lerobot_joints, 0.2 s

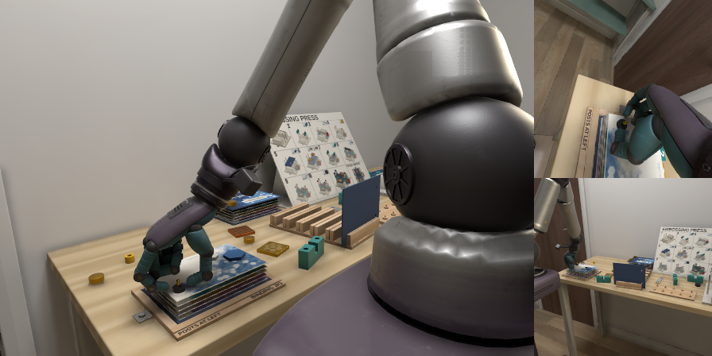R joints 39 30 38 129 51 23 -120, 394 83 40, 0 0 -100, 39 92 0, 13, tips 18 27 107, 17 66 108, 7 43 72, -10 40 64, -22 40 57. Torso joints 627. Base. Camera -23 296 298, 71 -67 -21, -69 -72 -3
{"j1.pos": 38.6, "j2.pos": 30.3, "j3.pos": 37.5, "j4.pos": 128.7, "j5.pos": 50.6, "j6.pos": 22.9, "j7.pos": -120.1, "grip.pos": 13, "thumb_x.pos": 17.9, "thumb_y.pos": 27.0, "thumb_z.pos": 106.7, "index_x.pos": 17.4, "index_y.pos": 65.9, "index_z.pos": 107.9, "middle_x.pos": 6.6, "middle_y.pos": 43.2, "middle_z.pos": 71.6, "ring_x.pos": -9.5, "ring_y.pos": 40.0, "ring_z.pos": 63.5, "little_x.pos": -21.8, "little_y.pos": 40.1, "little_z.pos": 57.0, "t1.pos": 627.3, "forward.pos": 0.0, "left.pos": 0.0, "turn_left.pos": 0.0}

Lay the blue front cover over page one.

{"j1.pos": 38.3, "j2.pos": 28.7, "j3.pos": 37.4, "j4.pos": 128.7, "j5.pos": 50.3, "j6.pos": 24.2, "j7.pos": -118.8, "grip.pos": 13, "thumb_x.pos": 17.9, "thumb_y.pos": 26.6, "thumb_z.pos": 106.8, "index_x.pos": 17.2, "index_y.pos": 66.2, "index_z.pos": 107.8, "middle_x.pos": 6.6, "middle_y.pos": 43.2, "middle_z.pos": 73.5, "ring_x.pos": -9.6, "ring_y.pos": 39.8, "ring_z.pos": 64.8, "little_x.pos": -21.8, "little_y.pos": 40.1, "little_z.pos": 58.8, "t1.pos": 627.3, "forward.pos": -0.1, "left.pos": -0.2, "turn_left.pos": 0.0}
